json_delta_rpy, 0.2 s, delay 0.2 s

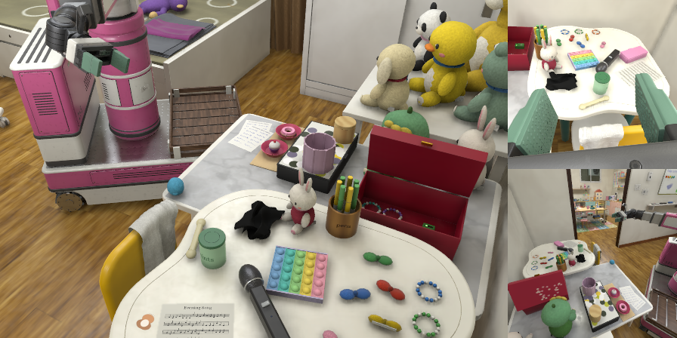R 37 -781 480, 70 -69 -18, -63 -72 29, 74. Camera 239 -1823 960, 11 78 -62, 99 -13 0

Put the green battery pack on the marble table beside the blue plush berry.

{"arm": {"position": {"x": 45.6, "y": -15.7, "z": -9.2}, "rotation": {"roll": 2.5, "pitch": 0.3, "yaw": 2.3}}}
